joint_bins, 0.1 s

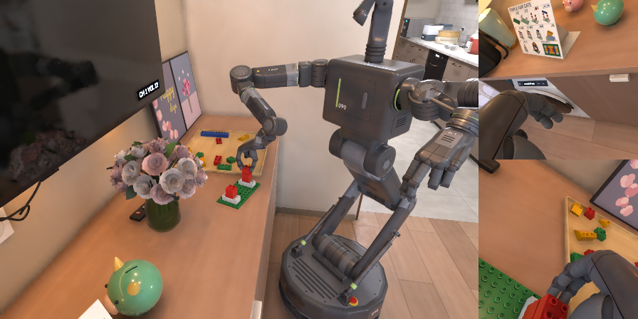R joints 87 38 -112 120 -126 102 -30, 391 -210 88, 2 0 -100, 46 -89 0, 25, tips 15 26 124, 24 66 126, 6 66 125, -10 42 56, -22 42 51. L joints 57 103 -38 124 90 -66 28, 359 420 327, 0 0 -100, -100 0 0, 77, tips 15 0 124, 24 -93 126, 6 -93 125, -10 -40 66, -21 -39 60. Torso joints 298. Base. Camera 983 671 692, -47 -75 -47, -84 54 0

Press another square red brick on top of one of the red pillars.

127 128 127 127 127 127 128 28 128 128 128 128 127 128 128 128 128 128 129 127 128 128 128 128 128 128 128 128 128 128 205 128 128 128 128 128 128 128 128 128 128 128 128 128 128 128 128 128 128 128
